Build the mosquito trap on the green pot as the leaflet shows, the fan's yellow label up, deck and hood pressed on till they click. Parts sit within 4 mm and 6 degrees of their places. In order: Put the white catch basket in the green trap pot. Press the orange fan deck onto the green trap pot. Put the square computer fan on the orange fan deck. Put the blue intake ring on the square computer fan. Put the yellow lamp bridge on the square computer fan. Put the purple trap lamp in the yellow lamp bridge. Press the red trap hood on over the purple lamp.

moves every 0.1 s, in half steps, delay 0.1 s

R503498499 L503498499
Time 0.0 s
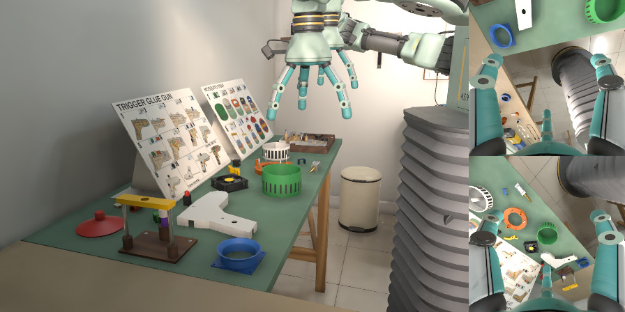C515 R565520514500600499493499400142t500418647i571541647m429541647e593485574 L537527437500600500507500600142t500582647i571459647m429459647e565475373

B502502496
B508508485
L501498498 B516516470
B525524456
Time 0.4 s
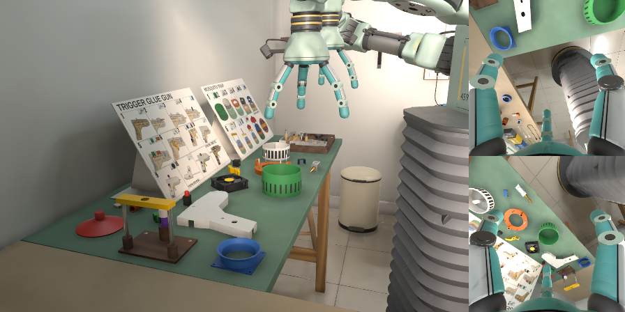C515 R565520516500600499490499400142t500418647i571541647m429541647e594485574 L536526440500600500510500599142t500582647i571459647m429459647e562475373

B532531444
R497498494 B538536434
B542539426
B545540422
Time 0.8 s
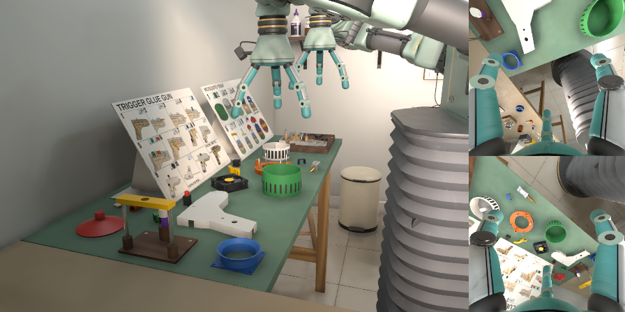C515 R561520518500600499474500403142t500418647i571541647m429541647e598485572 L519527448500600500526500597142t500582647i571459647m429459647e538475379

B545541422
B543539426
B539536432
B533531441
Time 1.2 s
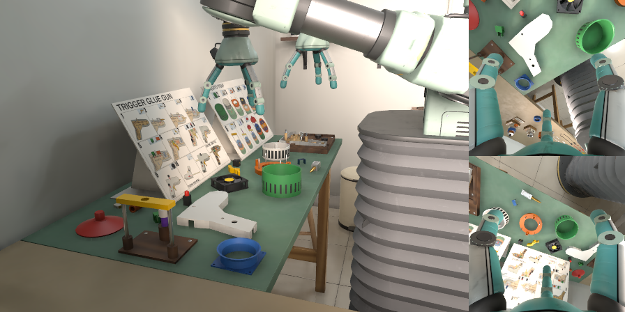C515 R557520524500600499454499411142t500418647i571541647m429541647e606485568 L501527465500600500546500589142t500582647i571459647m429459647e505475393

B526525453
B518518467
B510510483
hold
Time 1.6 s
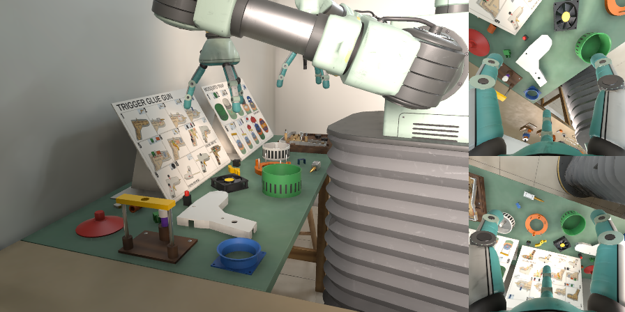C515 R556520528500600499443500418142t500418647i571541647m429541647e610485565 L493527476500600500557500582142t500582647i571459647m429459647e485475406

hold
hold
hold
hold
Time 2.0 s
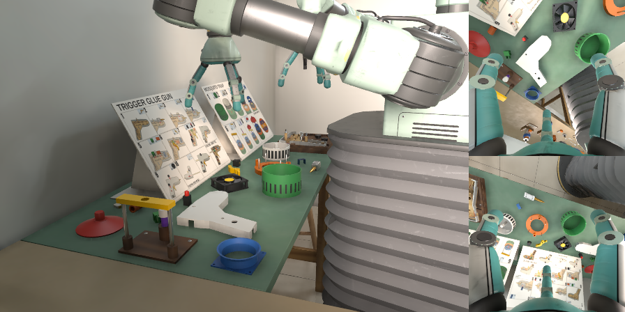C515 R557520528500600499443499418142t500418647i571541647m429541647e611485565 L494526476500600500557500582142t500582647i571459647m429459647e484475406

hold
hold
hold
R503498499t500501500i499500500m501500500 L502498496t500499500i499501500m501501500
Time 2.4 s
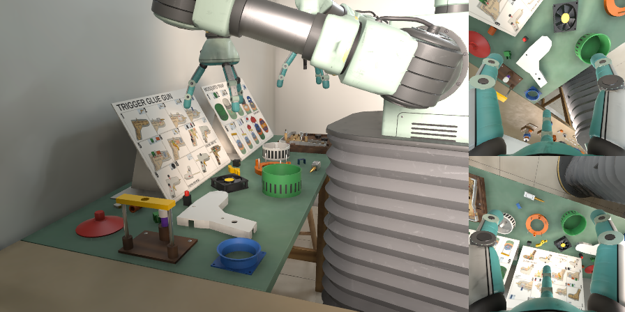C515 R556521528500600499443499418142t500418647i571541647m429541647e610485565 L493527476500600500557500582142t500582647i571459647m429459647e484475407

R500502504500498500500t500509500i492496500m508496500 L493502492500504500500t500491500i492505500m508505500
R495510513500496500500t500512500i490494500m510494500 L480510482500510500500t500488500i490506500m510506500
R491518525500492500500t500511500i491494500m509494500 L462522466500518500500t500489500i490505500m510505500
R487526536500488500500t500508499i491495499m509495499 L444532452500528500500t500492500i491505500m509505500
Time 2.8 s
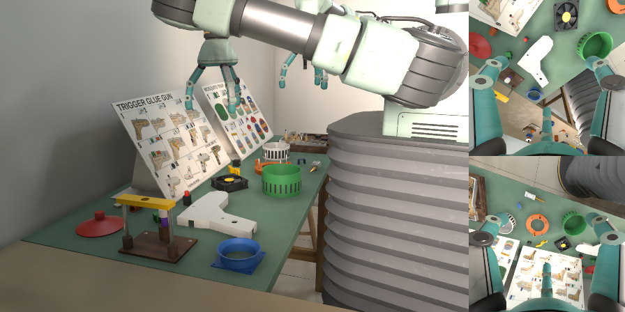C515 R556521529500600499444499417131t500426647i564537647m436537647e611485565 L492527475500600500559500581132t500574647i564463647m436463647e484475406

R483538552500482500500t500506500i491495500m509495500 L431540438500536500500t500494500i496502500m504502500
R479548564502478501500t500505500i491495500m509495500 L424542434500542500500t500495500i496502500m504502500
R478556574502472501500t500506500i490494500m510494500 L434538441500540500500t500502501i495503501m505503501
R476558578502466501500t500507500i490494500m510494500 L450528454502538501500t500489502i477513500m523513500
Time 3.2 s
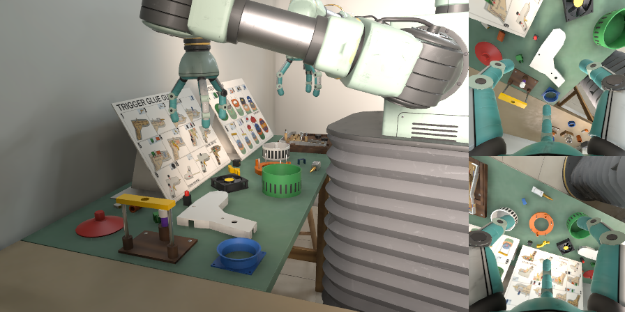C515 R552528539500600499453499412107t500436647i552530647m448530647e613488566 L480535465500600500575500566113t500564647i556467647m444467647e481479396

R477558581500462500500t500508500i490494500m510494500 L468518471502528501500t500498500i499501500m501501500
R475558580502458501500t500508500i490494500m510494500 L481510481501520503500t500487499i487508499m513508499
R475558580502454501500t500508500i490494500m510494500 L490504490499510502500t500504498i511494499m489494499
R476560578502452501500t500508500i490494500m510494500
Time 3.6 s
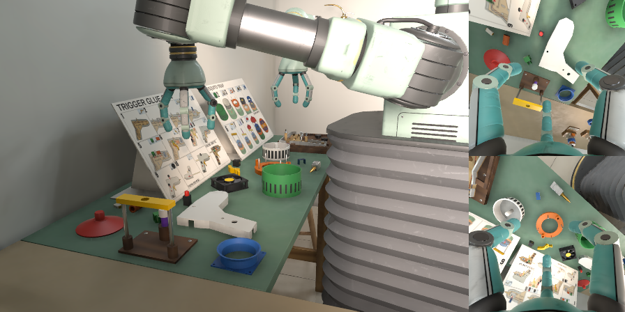C515 R548539552500600499474499403082t500446647i540523647m460523647e615492567 L474538460500600500585500553090t500556648i544475647m456474647e480481390

R476560578502452501500t500508500i489494500m511494500
R477564576502452501500t500511500i490494500m510494500
R478566574502452501500t500512500i495497500m505497500
R477566572502454501500t500512500i496498500m504498500
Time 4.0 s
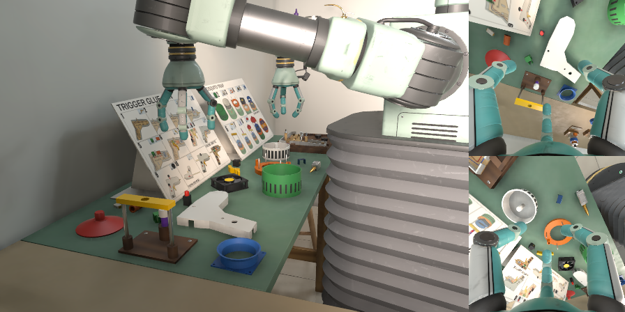C515 R543550566500600499502499400056t500457647i528516647m472516647e614496568 L473538460500600500585500552109t500563647i554469647m446469647e480481390

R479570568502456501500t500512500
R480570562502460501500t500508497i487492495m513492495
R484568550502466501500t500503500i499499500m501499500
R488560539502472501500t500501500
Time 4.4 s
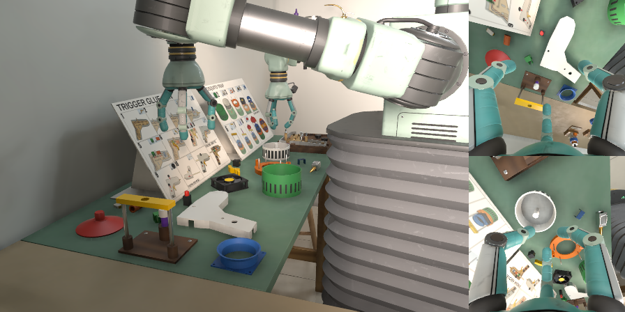C515 R540562578500600499527499404036t500470645i521512645m479512645e610501567 L473538460499600500585500552109t500563647i554469647m446469647e480481390

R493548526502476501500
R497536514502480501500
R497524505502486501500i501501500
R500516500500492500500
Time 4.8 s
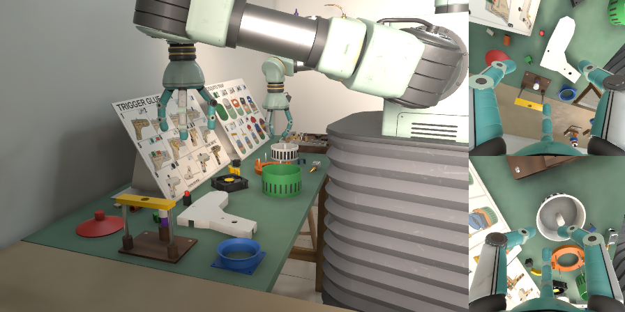C515 R538571582500600500540500409042t500471646i525514647m475514647e607506566 L473538460499600500585500552109t500563647i554469647m446469647e480481390

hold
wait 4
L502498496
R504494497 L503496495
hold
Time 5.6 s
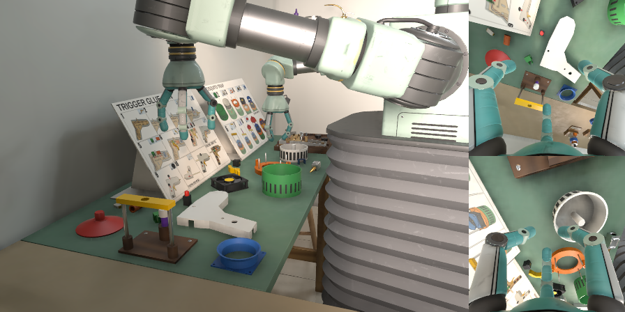C515 R538573582500600500543499410042t500471646i525514647m475514647e606507566 L473538460500600500585500552109t500563647i554469647m446469647e480481389

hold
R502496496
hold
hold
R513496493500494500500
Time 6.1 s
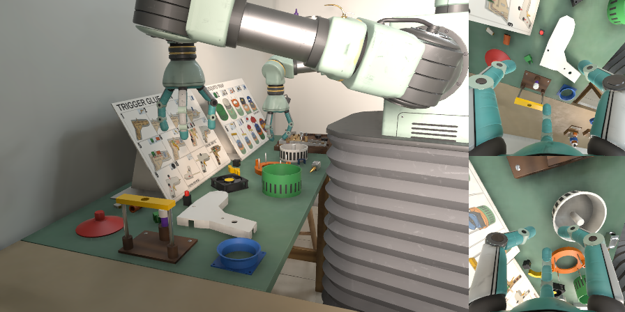C515 R538572582500600500543499410042t500471646i525514647m475514647e607507566 L473538460500600500585500552109t500563647i554469647m446469647e481481389

R529498488502486501500
R553500481502474501500
R573504474501464503500
R576510473499464502500
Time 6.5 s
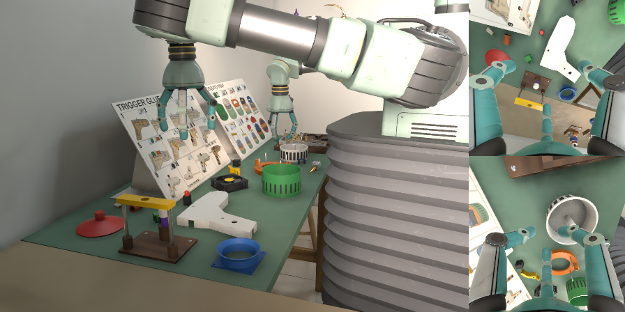C515 R542572581500600500549500413042t500471646i525514647m475514647e611506568 L473538460500600500585500552109t500563647i554469647m446469647e481481389

R568518475500470500500
R543528484498482499500
R521536491t500503500i496498500m504498500
R506534497t500504500i496497500m505497500
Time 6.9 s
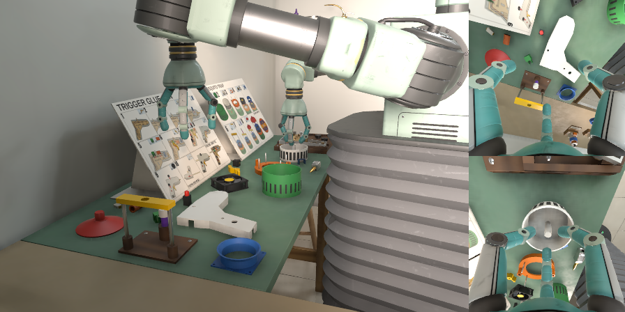C515 R554576577499600500564501423042t500471646i525514647m475514647e623507569 L474538460499600500585500552109t500563647i554469647m446469647e481481389

R501526498t500504500i496497500 L501498498
Rt500504501i496497500m504498500
Rt500504501
Rt500501500i498499499m502499499
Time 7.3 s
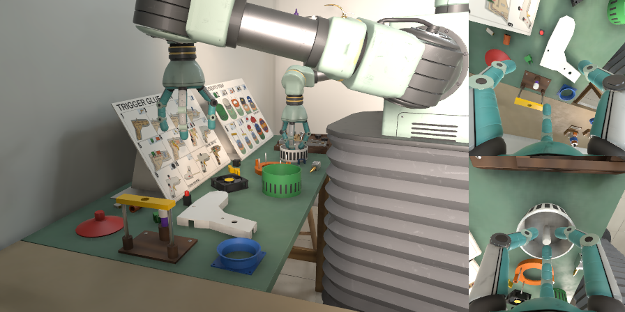C515 R554581577500600500564500424031t500476647i520511647m480511647e623510569 L474538460500600500585500552109t500563647i554469647m446469647e481481389

Rt500506498i492496497m509495497
Rt500504500i497499500m503498500
Rt500504500i497499501m503498501
Rt500503500i498499501m502499501
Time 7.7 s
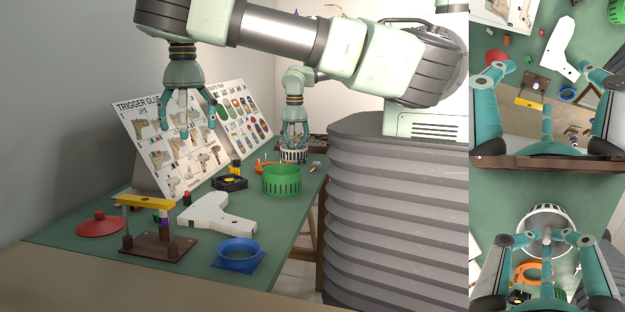C515 R554581577500600500564500423020t500481646i515509646m486508646e623510569 L474538460499600500585500552109t500563647i554469647m446469647e481481389

Rt500505500i497498500m504498500
Ri496497500m505497500
Rt500504500i496498500m504498500
Rt500505500i496498500m504497500
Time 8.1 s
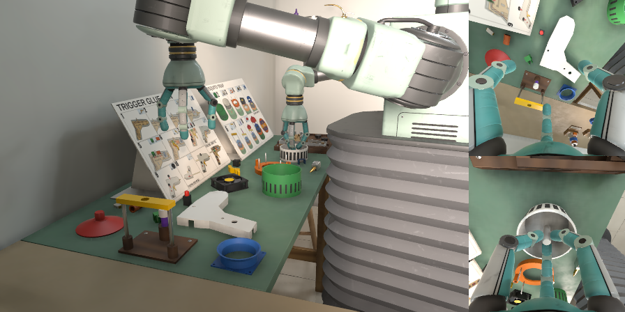C515 R554581577500600500564500423012t500485647i513507647m489507647e623510569 L474538460500600500585500552109t500563647i554469647m446469647e481481389

Rt500505498i494497497m506496496
Rt500512493i485491490m516491489
Rt500519488i476486482m525486481
Rt500520488i475486481m525486481
Ri476486482
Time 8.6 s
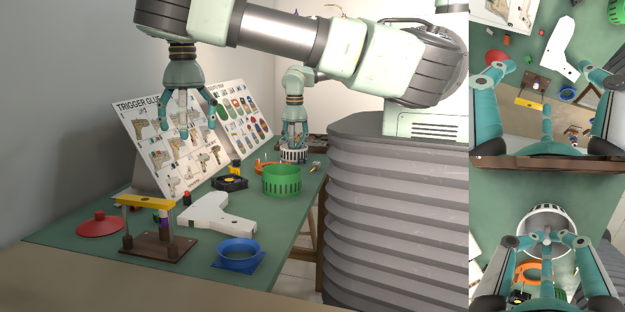C515 R554581577500600500564500423008t500487646i511506646m491505646e623510569 L474538460500600500585500552109t500563647i554469647m446469647e481481389

hold
hold
R502484496
R500468496
R499442490
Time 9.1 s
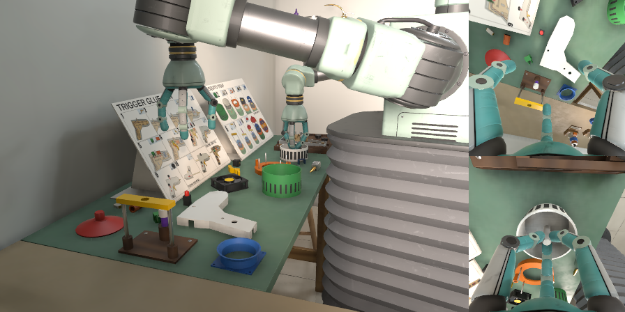C515 R554580577500600500564500423007t500488646i511506646m491505646e623510569 L474538460500600500585500552109t500563647i554469647m446469647e481481389

R495422479
R488410455
R482408429
R475420404
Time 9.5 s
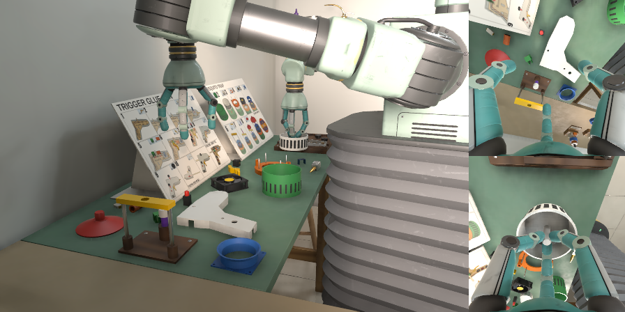C515 R553568573499600500564500423007t500488646i511506646m491505646e624505569 L474538460499600500585501552109t500563647i554469647m446469647e481481389

R471434389
R468450378501500498500
R467460373
R466470370
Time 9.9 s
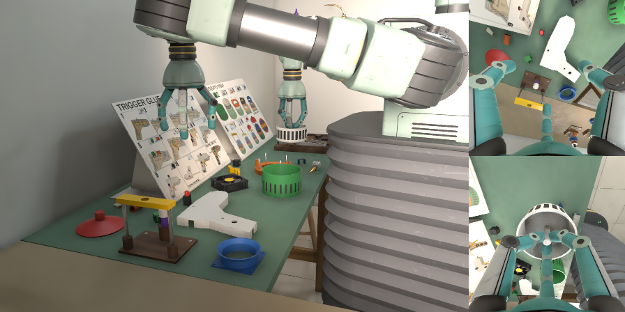C515 R548557555500600500564500424007t500488646i511506646m491505646e618499569 L474538460500600500585500552109t500563647i554469647m446469647e481481389

R465476367500500500500
R465482367
R465486367
R465490367500500500500
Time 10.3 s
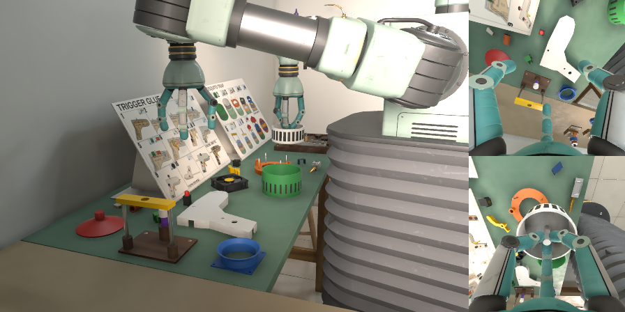C515 R542553533500600501564501423007t500488646i511506646m491505646e605498566 L473538460500600500585500552109t500563647i554469647m446469647e481481389

R465492367
R468496371
R468500378
R475508400
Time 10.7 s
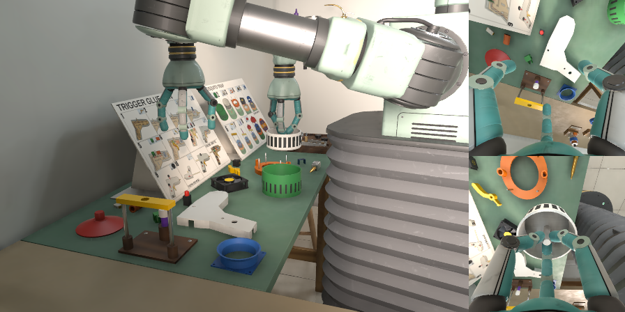C515 R535553511500600501564501423007t500488646i511506646m491505646e588498559 L473538460500600500585500552109t500563647i554469647m446469647e481481389

R482514424500500500500
R491516454
R496514478
R500508491
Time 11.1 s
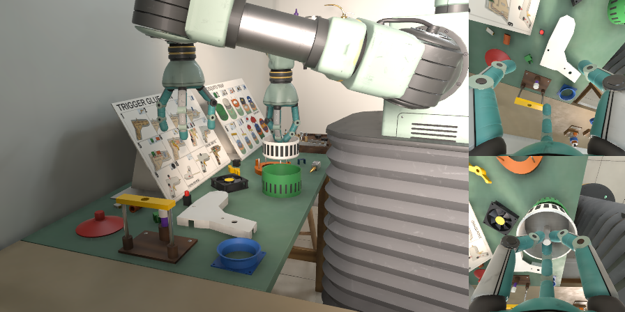C515 R532555498501600502564501423007t500488646i511506646m491505646e576500551 L473538459500600500585500552109t500563647i554469647m446469647e481480389

hold
R503500499i476485482m523486483
hold
hold
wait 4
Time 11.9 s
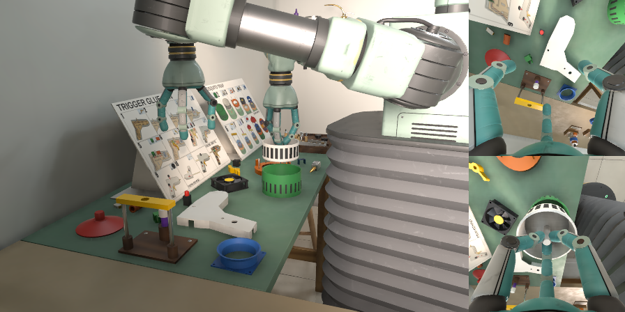C515 R532556498500600501564501423007t500488646i511506646m491505646e575501551 L473538459500600500585500552109t500563647i554469647m446469647e481481389

R504498502
hold
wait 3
R505508498
R506520497
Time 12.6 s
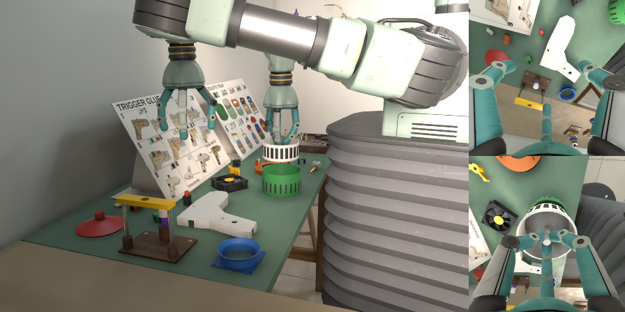C515 R532556498500600501564501423007t500488646i511506646m491505646e576501551 L473538459500600500585500552109t500563647i554469647m446469647e481481389

R509538496
R506552497
R505560498
R503560499
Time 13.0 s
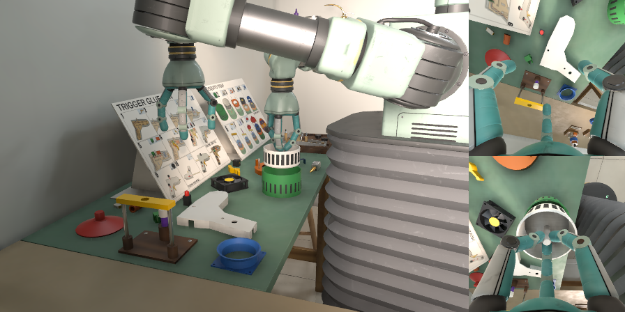C515 R533562497500600501564501423007t500488646i511506646m491505646e576505551 L473538459500600500585500552109t500563647i554469647m446469647e481481389

R502558501
R502556501
R503552499
R503546499
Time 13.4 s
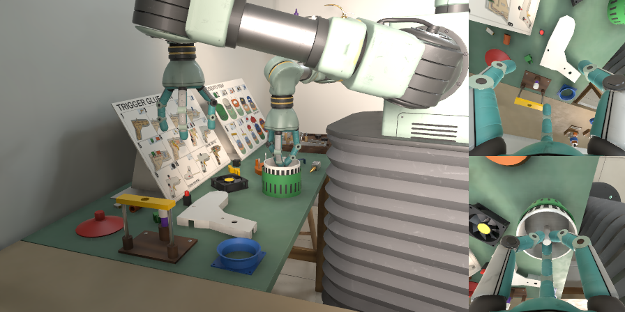C515 R533571497501600501564501423007t500488646i511506646m491505646e576512551 L473538459500600500585500552109t500563647i554469647m446469647e481481389

R503534499
R503522499
R503512499
hold
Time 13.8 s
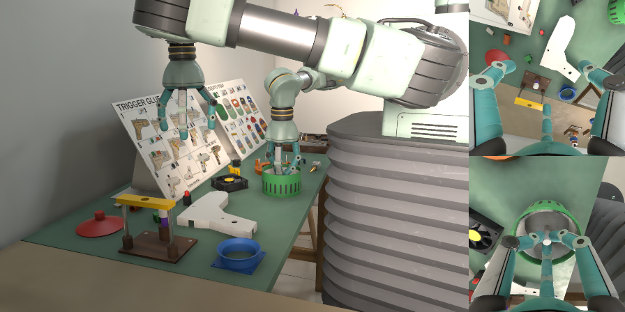C515 R533579497501600501564501423007t500488646i511506646m491505646e576517551 L473538459500600500585500552109t500563647i554469647m446469647e481481389

hold
Rt500515492i481488487m517489488
Rt500505498i493496497m506496497
Rt500499500i501500500m499500500
Rt500498500i502501500m498501500
Rt500497500i502501500m497502500
Rt500496500i503502500m497502500
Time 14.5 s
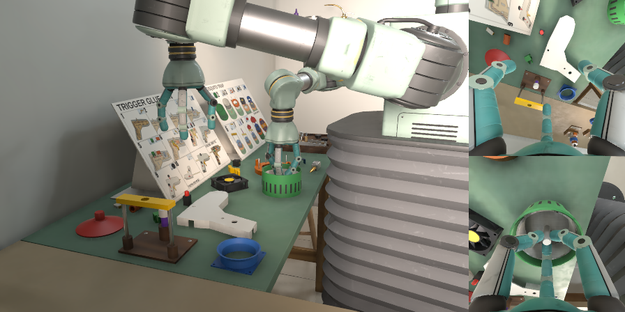C515 R533580497500600501564501423011t500485646i513507646m489506646e576517551 L473538459500600500585500552109t500563647i554469647m446469647e481481389

Rt500494500i505503500m494504500
Rt500496500
hold
hold
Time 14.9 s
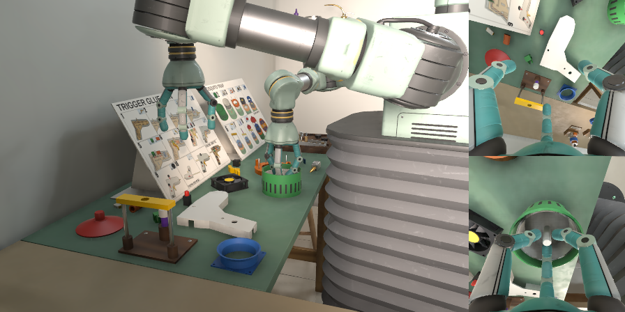C515 R533580497501600501564501423022t500480646i517509646m484509646e576517551 L473538459500600500585500552109t500563647i554469647m446469647e481481389

hold
hold
R502486501
R502472501
R502450501
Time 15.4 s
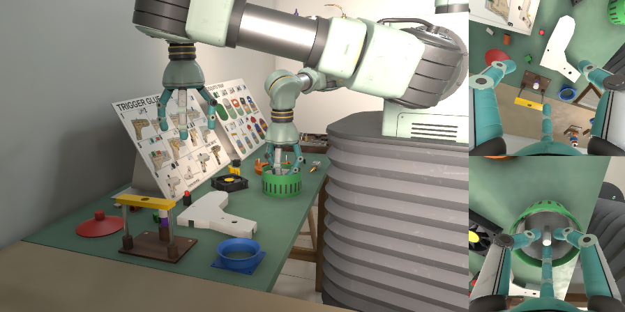C515 R533580497501600501564501423025t500480646i518510646m483510646e576517551 L473538459500600500585500552109t500563647i554469647m446469647e481481389

R502438501t500495500i504503500m495502500
R502440508t500487500i511507500m488506500
R500450521t500479500i518510500m481510500
R501468548t500475500i522513500m477513500
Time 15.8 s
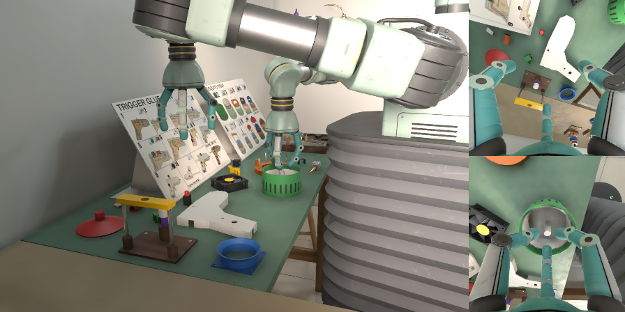C515 R533571498500600501564501423034t500475646i521513646m479512646e576511551 L473538459500600500585500552109t500563647i554469647m446469647e481480389

R499478577t500473500i524514500m476514500
R500490605t500473500i525514500m476514500
R501496619t500474500i525514500m476514500
R500504625498500499500t500482500i520511500m481512500
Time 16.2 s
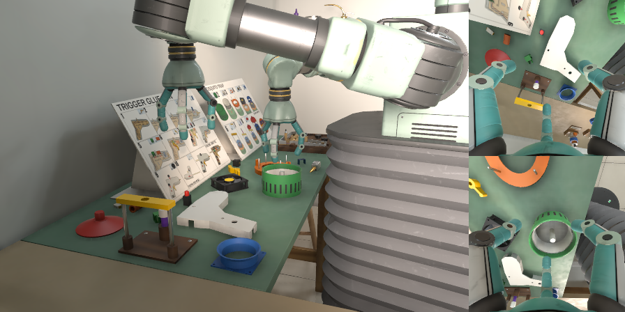C515 R532567506500600501564501423089t500446647i545526647m455526647e583507556 L473538459500600500585500552109t500563647i554469647m446469647e481481389

R499508627t500488500
R498514622t500493499
R498520613499498502500t500496500
R501526587t500499500
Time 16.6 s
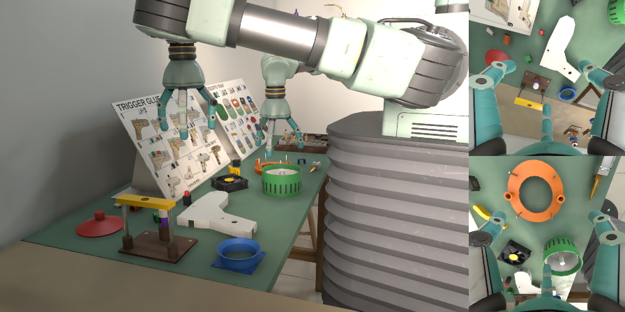C515 R532569530501600500564499423141t500422647i568539647m432540647e594506562 L473538460500600500585500552109t500563647i554469647m446469647e481481389

R501528562t500501500
R501524532
R501518514
R503510504
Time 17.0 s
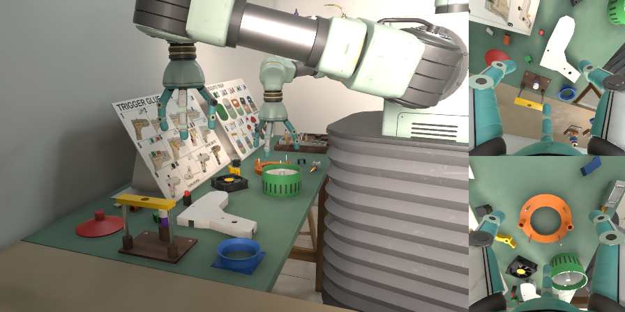C515 R532573542500600499565499424141t500422647i568539647m432540647e598508564 L474538460500600500585500552109t500563647i554469647m446469647e481481389

hold
hold
R501498498
hold
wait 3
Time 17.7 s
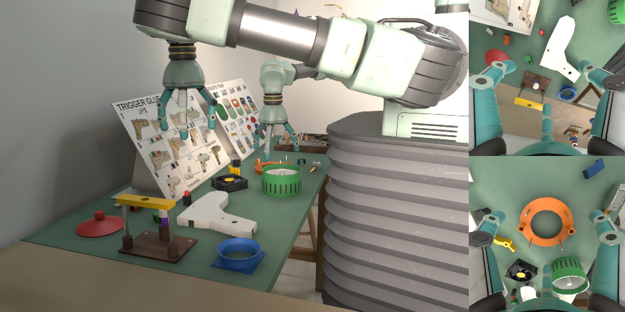C515 R532575543500600500565500424141t500422647i568539647m432540647e599509564 L473538460500600500585500552109t500563647i554469647m446469647e481481389

R501496498
R499496497
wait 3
R501508498500502500500t500503500i497499500m502498500
R501522498t500508502i490494503m510494503
R502542496502502501500t500502500i498499500m502498500
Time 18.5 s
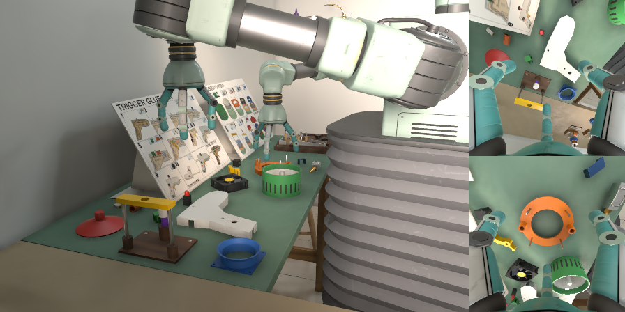C515 R531575543500600500565500424140t500422647i568539647m433539647e598509564 L473538460500600500585500552109t500563647i554469647m446469647e481481389

R502554496t500509502i489494503m511493503
R502556496t500519502i476486502m524486502
R501550498t500501500i498499500m502499500
R501536498t500491498i510506497m489506497
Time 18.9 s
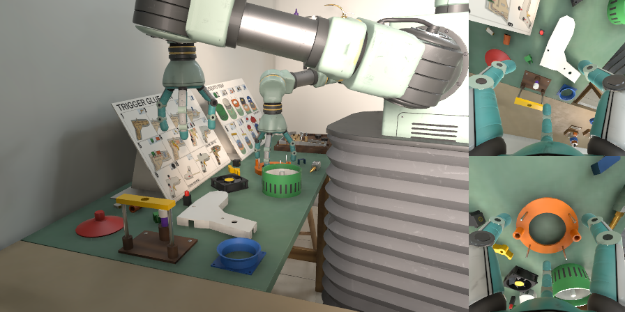C515 R531583543500600500564500423112t500434649i555532650m445531650e598514563 L473538460500600500585500552109t500563647i554469647m446469647e481481389

R503526499t500486497i517510496m482511496
R507526499t500502498i505503497m496502497
Rt500509500i503502499m501500499
Rt500512500m503498500
